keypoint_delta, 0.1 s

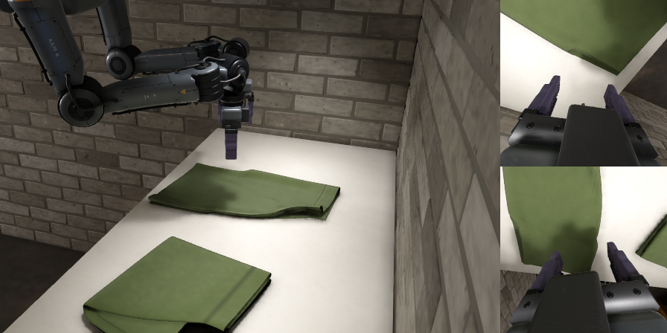R -38 476 1115, 0 100 0, 6 0 -100, 79. L -32 475 1345, 0 100 0, -100 0 2, 78. Base. Camera 658, 1 43 90, 100 -3 0

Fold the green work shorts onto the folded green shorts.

R500500500500500500500500500 L500500500500500501500500501 B490537440
